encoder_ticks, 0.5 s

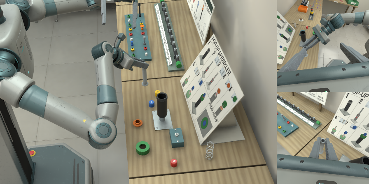R joints 61 27 -59 128 -144 87 50, 627 -4 186, 66 39 -64, 51 -86 0, 18. L joints 67 38 -33 108 -66 88 -5, 537 94 351, -11 -81 -58, -95 -9 31, 128. Torso joints 717. Camera 522 -1356 1258, 4 74 -67, 99 -10 -5
2737,2353,1375,3499,406,3043,2613,18,2807,2479,1674,3278,1293,3049,1988,128,717

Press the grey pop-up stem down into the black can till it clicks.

2825,2434,1475,3493,518,3130,2639,1,2808,2479,1674,3278,1293,3049,1988,128,716
